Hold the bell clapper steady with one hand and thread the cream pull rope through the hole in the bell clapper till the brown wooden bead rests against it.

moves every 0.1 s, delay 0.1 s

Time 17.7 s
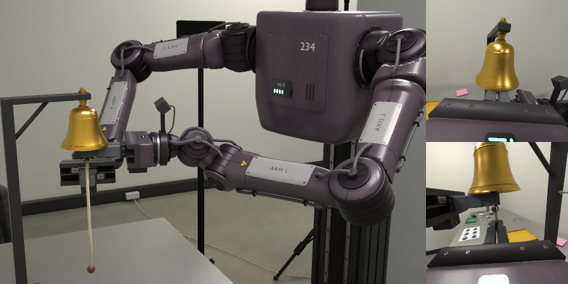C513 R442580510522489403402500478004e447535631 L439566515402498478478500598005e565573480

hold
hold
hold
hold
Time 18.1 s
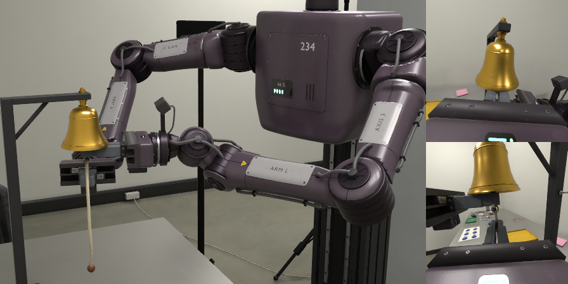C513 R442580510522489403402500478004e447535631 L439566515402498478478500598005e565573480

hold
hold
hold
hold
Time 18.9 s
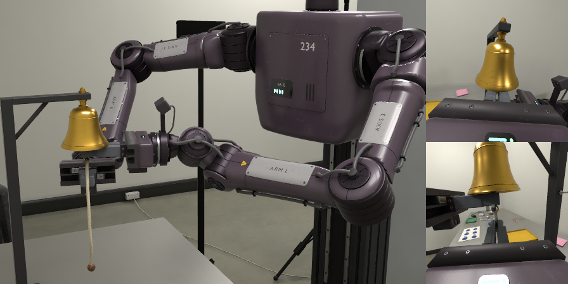C513 R442580510522489403402500478004e447535631 L439566515402498478478500598005e565573480

R502499500
hold
hold
hold
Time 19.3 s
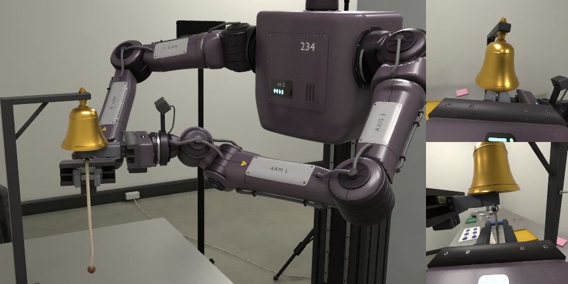C513 R442580510522489403403500478026e447535631 L439566515402498478478500598005e565573480

hold
hold
hold
hold
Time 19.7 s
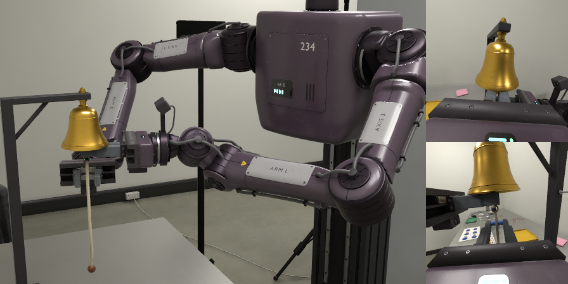C513 R442580510522489403402500478026e447535631 L439566515402498478478500598005e565573480

hold
hold
hold
hold
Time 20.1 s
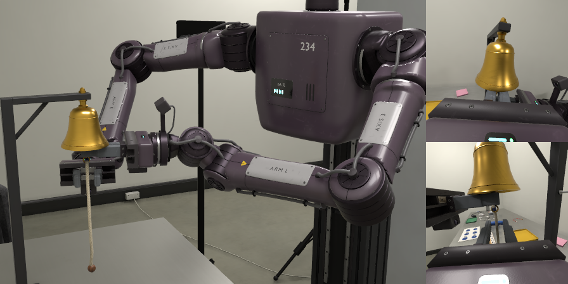C513 R442580510522489403402500478026e447535631 L439566515402498478478500598005e565573480

hold
hold
hold
R501498501501500501500
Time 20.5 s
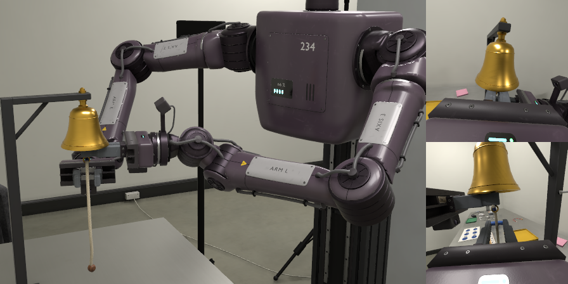C513 R442580510522489403402500478026e447535631 L439566515402498478478500598005e565573480

R500493507502500501500
R500487513504500501500
R500483516505500501500e510489527
R500483515505500501500
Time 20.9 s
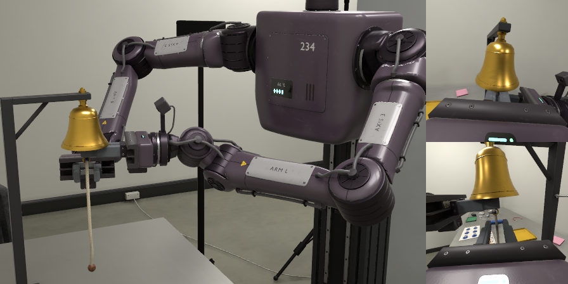C513 R441576514522494403402500478026e449531640 L439566515402498478478500598005e565573480

R500487509505500501500
R501490501504500501500
R502494499
hold
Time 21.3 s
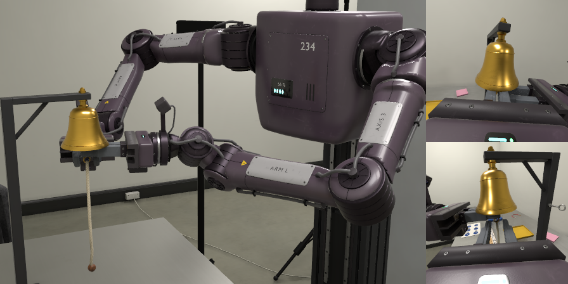C513 R441571517522500402402500478026e452528645 L439566515402498478478500598005e565573480

hold
hold
R501499500500500500474
hold
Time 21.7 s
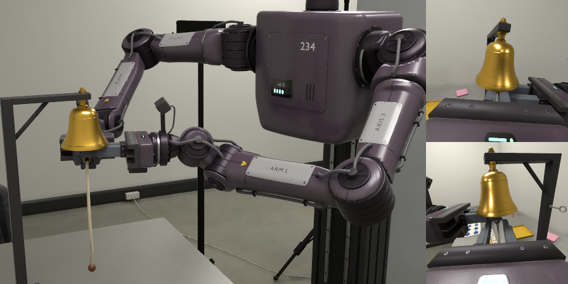C513 R441571517522500402402500478026e452528645 L439566515402498478478500598005e565573480

hold
hold
hold
hold
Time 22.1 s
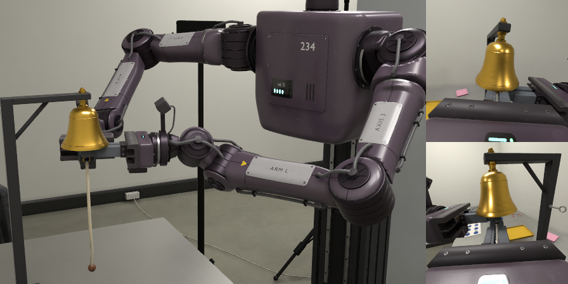C513 R441571517522500402402500478004e452528645 L439566515402498478478500598005e565573480

hold
hold
hold
hold
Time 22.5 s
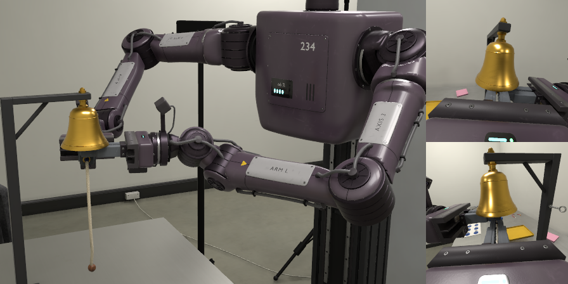C513 R441571517522500402402500478004e452528645 L439566515402498478478500598005e565573480

R500501511501500501500
R497504523502500501500
R495509532504500501500
R495511533505500501500
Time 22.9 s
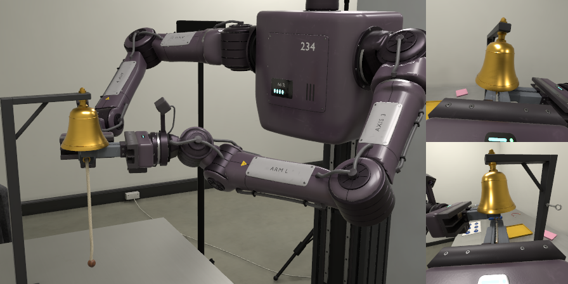C513 R439573523522502402402500478005e456527652 L439566515402498478478500598005e565573480

R496520530507501501500
R497529526508502501500
R497537520509503501500
R498541514510504502500
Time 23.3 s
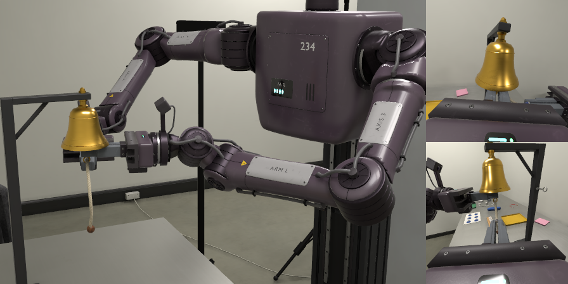C513 R436583536519513403402500481005e460527657 L439566515402499478478500598005e565573480

R500542508510504502500
R501541503510504501500
R502537497509504501500
R503532491508503501500
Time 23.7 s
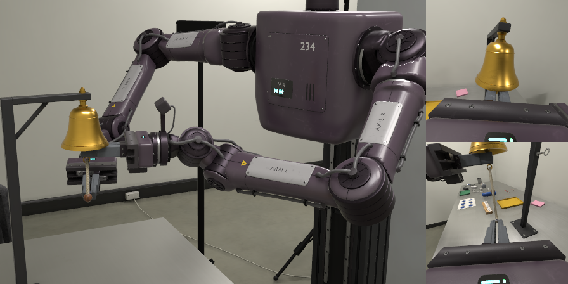C513 R436602539513527405401500486005e457529653 L439566515402498478478500598005e565573480

R505527486506502501500
R505522483505502501500e490512482
R505519482505502501500e491512482
R506518483505502500500e490510479
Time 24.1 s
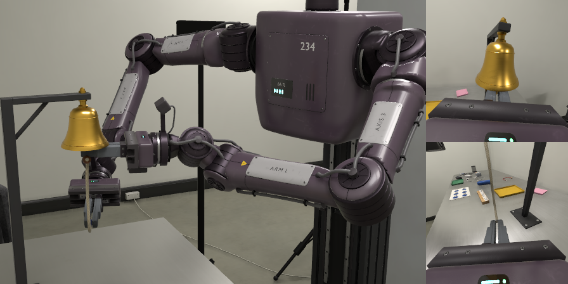C513 R437614532510536407401500490005e453533646 L439566515402498478478500598005e565572480

R504516484504501500500 L502499500
R503512486503501501500
R503506492
R502501498
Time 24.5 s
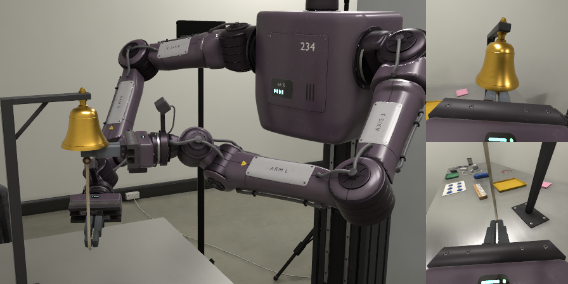C513 R439620526508541409400500491005e450536639 L439566515402498478478500598005e565573480

R502499500
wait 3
R502499500500500500540 L502499500500500500540
hold
hold
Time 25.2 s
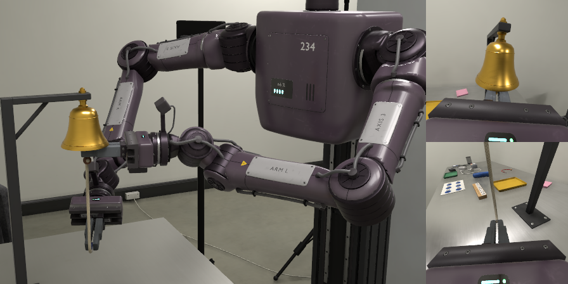C513 R439620526508541409400500491005e450536639 L439566515402499478478500598005e565573480

hold
hold
hold
R501499500
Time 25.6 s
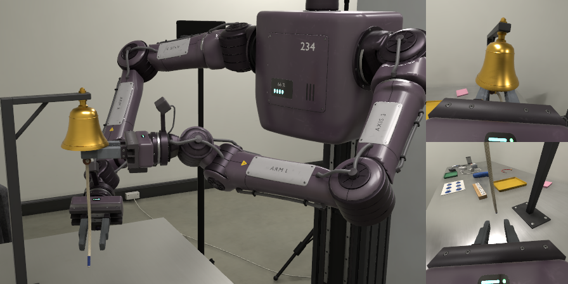C513 R439620526508541409400500491044e450536639 L439566515402499478478500598043e565573480

hold
hold
hold
hold
